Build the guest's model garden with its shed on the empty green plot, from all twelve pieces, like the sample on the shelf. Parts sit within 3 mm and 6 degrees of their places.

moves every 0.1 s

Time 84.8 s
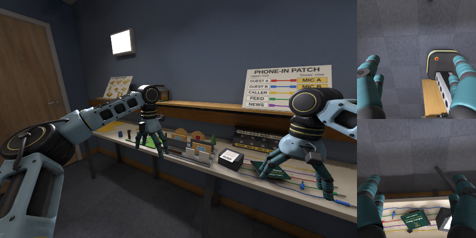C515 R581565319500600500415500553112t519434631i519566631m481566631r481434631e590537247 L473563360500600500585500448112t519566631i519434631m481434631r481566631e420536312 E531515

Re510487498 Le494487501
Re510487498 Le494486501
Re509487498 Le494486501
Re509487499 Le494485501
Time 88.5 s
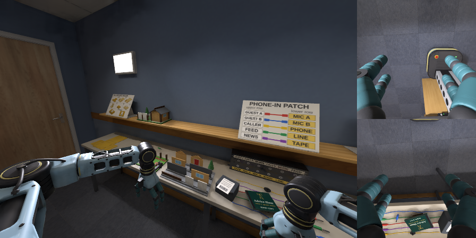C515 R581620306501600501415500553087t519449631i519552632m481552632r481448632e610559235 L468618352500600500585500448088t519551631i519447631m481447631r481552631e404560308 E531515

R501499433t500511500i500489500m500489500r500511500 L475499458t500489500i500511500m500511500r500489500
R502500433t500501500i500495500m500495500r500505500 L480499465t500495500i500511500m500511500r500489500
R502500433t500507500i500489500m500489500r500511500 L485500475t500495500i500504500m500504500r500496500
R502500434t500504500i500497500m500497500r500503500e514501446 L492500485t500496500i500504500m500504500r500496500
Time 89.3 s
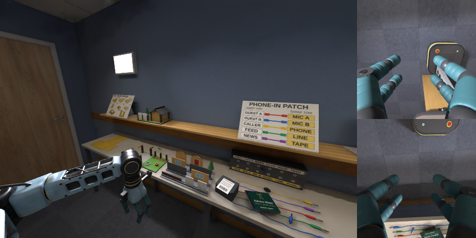C515 R582620265500600501415500553044t519468630i519529630m481529630r481471630e622560200 L459618339500600500585500448049t519534631i519468631m481468631r481532631e395568297 E531515

R500500489 Li500494500m500494500
hold
Lr500502500
hold
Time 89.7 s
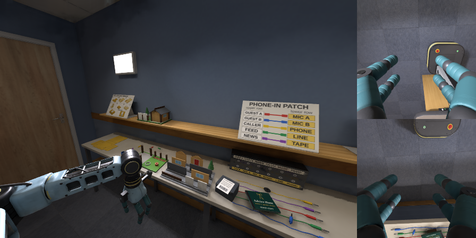C515 R582620262500600500415500553059t519462631i519537631m481537631r481463631e622560197 L459618338500600500585500448059t519538631i519463631m481463631r481538631e395568297 E531515

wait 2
R500499498 L500499498
L499498498
R500499498
hold
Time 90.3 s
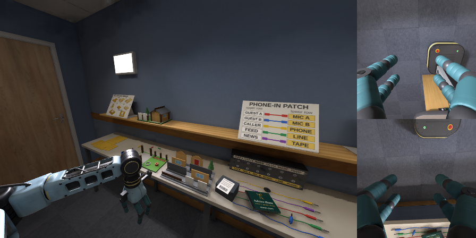C515 R582620262500600500415500552059t519462631i519538631m481538631r481462631e622560197 L459618338500600500585500448059t519538631i519462631m481462631r481538631e395569297 E531515

hold
hold
B501501500
B506504500
L500500499 B512509501
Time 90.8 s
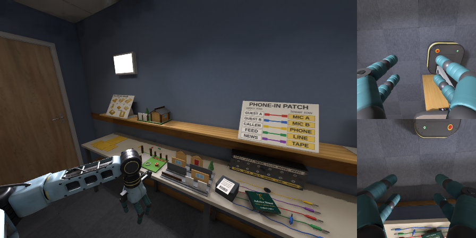C515 R582620263500600500415500552059t519462631i519538631m481538631r481462631e622560198 L459618339500600500585500448059t519538631i519462631m481462631r481538631e395569298 E531515

B518513502
B524518502
B530522502
B535526503
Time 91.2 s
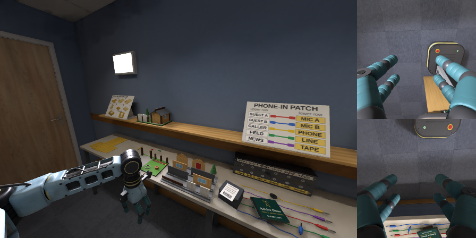C515 R582620263500600500415500552059t519462631i519538631m481538631r481462631e622560198 L459618339500600500585500448059t519538631i519462631m481462631r481538631e395568298 E531515

B540529503
B544532503
B548535504
B551537504
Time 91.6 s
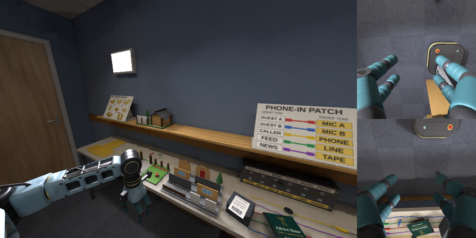C515 R582620262500600500415500552059t519462631i519538631m481538631r481462631e621560198 L459618339500600500585500448059t519538631i519462631m481462631r481538631e395568298 E531515

B553539504
B555541504
B556541504
B556541504
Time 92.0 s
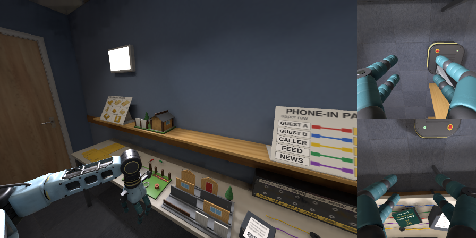C515 R582620262500600500415500552059t519462631i519538631m481538631r481462631e622560197 L459618338500600500585500448059t519538631i519462631m481462631r481538631e395568297 E531515

B556541505
B556541505
B554540504
B551538503
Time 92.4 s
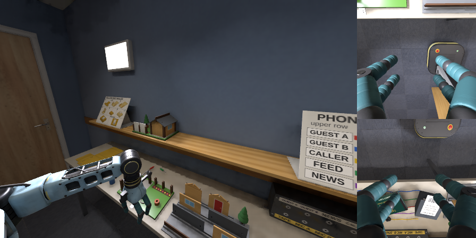C515 R582620262500600500415500552059t519462631i519538631m481538631r481462631e622560197 L459618338500600500585500448059t519538631i519462631m481462631r481538631e395569297 E531515

R500499498 B548535504
B545532504
B540530503
B535527502
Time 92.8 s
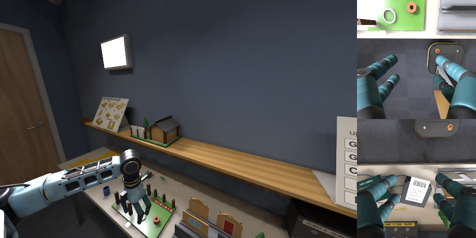C515 R582620262500600500415500552059t519462631i519538631m481538631r481462631e621560196 L459618338500600500585500448059t519538631i519462631m481462631r481538631e395569296 E531515

B531522502
B525518502
B519514502
B513510501
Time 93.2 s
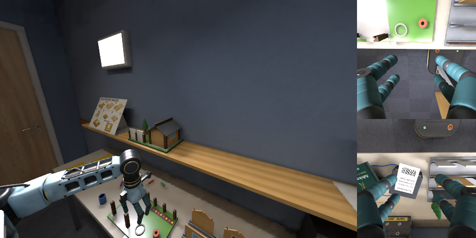C515 R582620261500600500415500552059t519462631i519538631m481538631r481462631e622560195 L459618337500600500585500448059t519538631i519462631m481462631r481538631e395569296 E531515

B507505501
hold
hold
hold
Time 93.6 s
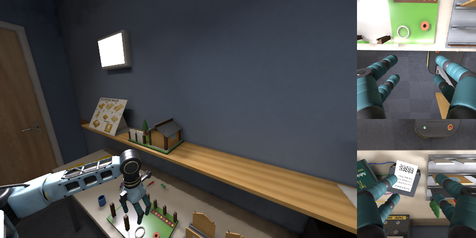C515 R582620262500600500415500552059t519462631i519538631m481538631r481462631e622560197 L459618338500600500585500448059t519538631i519462631m481462631r481538631e395569297 E531515

hold
hold
hold
hold
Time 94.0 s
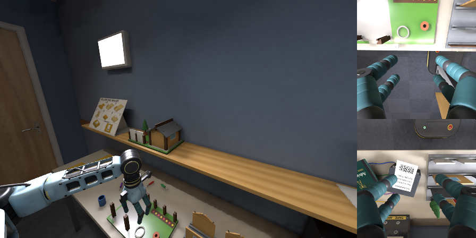C515 R582620262500600500415500552059t519462631i519538631m481538631r481462631e622560197 L459618338500600500585500448059t519538631i519462631m481462631r481538631e395568297 E531515

hold
hold
hold
E498501
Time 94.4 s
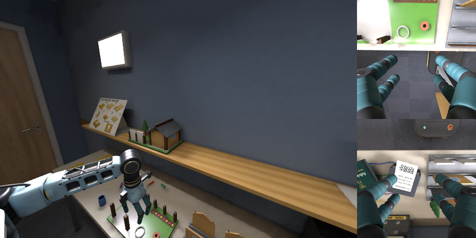C515 R582620262500600500415500552059t519462631i519538631m481538631r481462631e622560197 L459618338500600500585500448059t519538631i519462631m481462631r481538631e395569297 E531515

E483511
E456530
E422553
E392574
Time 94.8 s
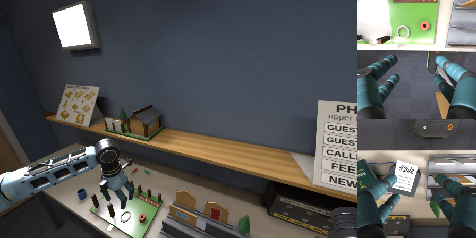C523 R572616279500600500406500533059t519462631i519538631m481538631r481462631e625557224 L436615327500600500594500467059t519538631i519462631m481462631r481538631e382565273 E519524

E371588
E363593
E369589
E389575
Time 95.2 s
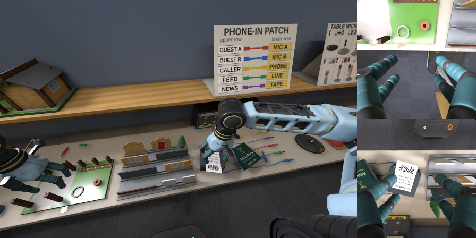C546 R531607313500600500403500476059t519462631i519538631m481538631r481462631e605547295 L391605278500600500597500524059t519538631i519462631m481462631r481538631e375556203 E486546

E421554
hold
hold
hold
